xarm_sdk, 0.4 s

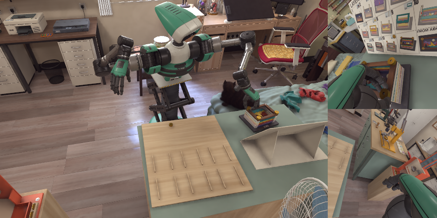R 327 -450 309, 0 0 -100, 76 -65 0, 96, tips 15 -12 123, 21 106 124, 4 106 125, -13 107 122, -28 104 102. L 572 241 100, 0 1 -100, -83 -56 -1, 17, tips 16 -32 124, 23 -63 125, 6 -64 125, -10 -41 58, -21 -40 53. Base. Camera 1212 -638 925, -68 32 -66, 42 91 0
right.set_servo_cartesian([326.6, -449.7, 308.7, -179.8, -0.2, 49.5])
right.set_gripper_position(850)
right.move_thumb(15.0, -12.1, 123.1)
right.move_index(21.1, 105.7, 124.2)
right.move_middle(4.0, 106.3, 125.3)
right.move_ring(-12.5, 106.7, 121.6)
right.move_little(-28.1, 104.4, 102.2)
left.set_servo_cartesian([571.9, 240.6, 100.3, -179.6, 0.5, -55.9])
left.set_gripper_position(147)
left.move_thumb(16.5, -31.7, 123.7)
left.move_index(23.5, -62.8, 125.1)
left.move_middle(5.8, -63.8, 124.8)
left.move_ring(-9.6, -40.6, 58.2)
left.move_little(-21.3, -40.1, 52.7)
base.move(0.0, 0.0, 0.0)

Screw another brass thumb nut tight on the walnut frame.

right.set_servo_cartesian([326.9, -449.2, 308.8, -179.9, -0.1, 49.4])
right.move_thumb(14.9, -12.0, 123.1)
left.set_servo_cartesian([572.2, 242.6, 98.7, -179.9, 0.4, -98.7])
left.set_gripper_position(18)
left.move_thumb(14.6, -41.2, 120.4)
left.move_index(22.7, -59.4, 123.5)
left.move_middle(5.9, -59.4, 122.7)
left.move_ring(-9.7, -41.5, 56.5)
left.move_little(-21.0, -40.5, 52.0)
base.move(-0.1, -0.1, 0.0)
